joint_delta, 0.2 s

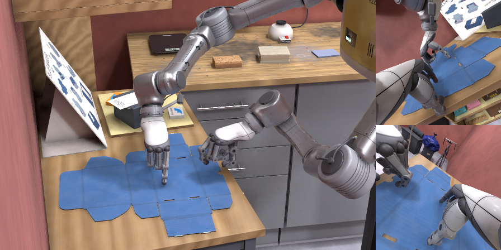R joints 60 31 -67 76 89 -52 -36, 685 -32 22, -1 -2 -100, 13 99 -2, 65, tips 10 -4 134, 16 106 136, 7 47 80, -11 44 71. L joints 39 22 -83 108 -14 -93 95, 536 -13 21, 29 2 -96, -95 -4 -29, 24, tips 15 -23 122, 17 -79 123, 7 -47 80, -11 -43 72. Torso joints 864. Base. Camera 985 1333 911, -23 -85 -47, -96 27 -1

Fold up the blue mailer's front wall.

R497494499492499503494499t500500500i500500500m500500500r500499500 L500500500500500501500501t500500500i500500500m500500500r500500500
